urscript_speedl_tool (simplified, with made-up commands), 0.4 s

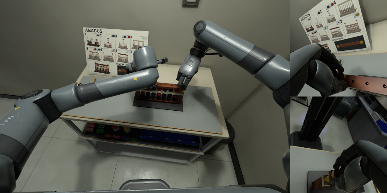R 198 455 432, 1 100 1, -66 1 -75, 18, tips 16 29 124, 25 64 125, 6 65 125, -13 40 65. L -39 454 464, 0 100 1, 51 1 -86, 19, tips 17 -30 124, 25 -64 125, 6 -65 125, -13 -40 66. Camera 634, 0 79 61, 100 0 0

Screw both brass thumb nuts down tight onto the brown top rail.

right: speedl(in_tool([0.000, 0.004, 0.002, -0.01, 0.00, 1.34]), a=5)
right: rq_move(248)
right: set_thumb([0.002, 0.000, 0.001])
right: set_index([0.000, -0.002, -0.002])
right: set_middle([0.000, -0.004, -0.001])
right: set_ring([0.000, 0.000, -0.006])
left: speedl(in_tool([-0.003, 0.001, 0.000, 0.00, 0.00, 1.34]), a=5)
left: rq_move(248)
left: set_thumb([-0.001, -0.016, -0.005])
left: set_index([0.000, 0.006, -0.004])
left: set_middle([0.000, 0.005, -0.002])
left: set_ring([0.000, 0.000, -0.011])
